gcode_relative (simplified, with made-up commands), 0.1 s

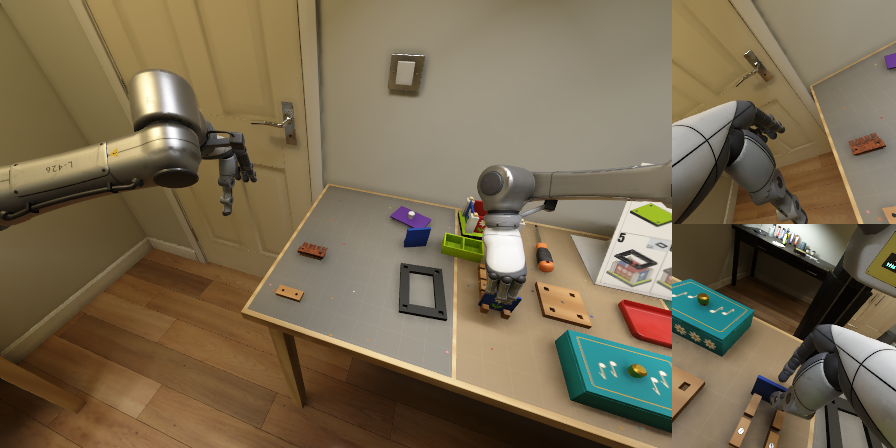R 507 -334 69, -6 -22 -97, -97 26 0, 7, tips 16 34 134, 16 67 136, 7 48 80, -11 44 71. L 604 241 238, 0 0 -100, -100 0 0, 104, tips 9 10 133, 25 -112 135, 7 -113 135, -11 -113 131. Camera 140 6 565, 75 5 -66, 7 -100 0

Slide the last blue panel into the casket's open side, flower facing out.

T1 G91 G1 X0.2 Y0.1 Z-1.0 A0.0 B0.0 C0.0 S7.3
T2 G91 G1 X0.0 Y0.1 Z0.0
